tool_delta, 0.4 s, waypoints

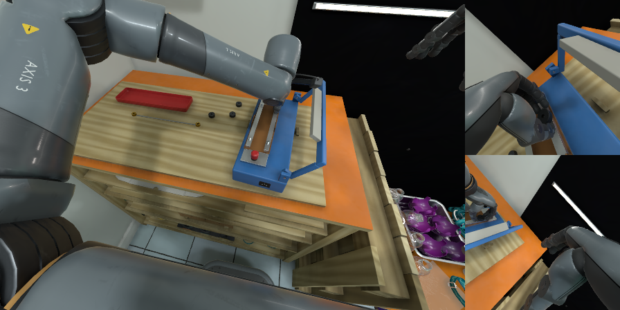R 389 161 330, 0 100 0, -7 0 100, 96, tips 17 -13 122, 29 106 123, 6 107 125, -18 107 121. L 152 370 487, -1 100 0, -32 0 -95, 27, tips 17 -25 123, 26 -69 125, 6 -69 124, -13 -40 66. Base. Camera 481, 0 80 60, 100 0 0

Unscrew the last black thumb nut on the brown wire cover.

R500500500500500500500t500500500i500500500m500500500r500500500 L499500500501501581500t500500500i500500500m500500500r500500500 B500500500
